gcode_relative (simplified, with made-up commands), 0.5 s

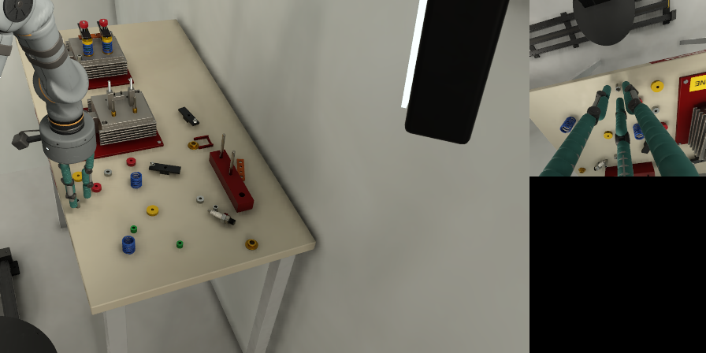R 326 21 890, 0 0 -100, -49 87 0, 27. Base. Camera 224 -830 1808, 40 59 -70, 89 -42 15

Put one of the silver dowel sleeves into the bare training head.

G91 G1 X-0.1 Y0.2 Z-15.1
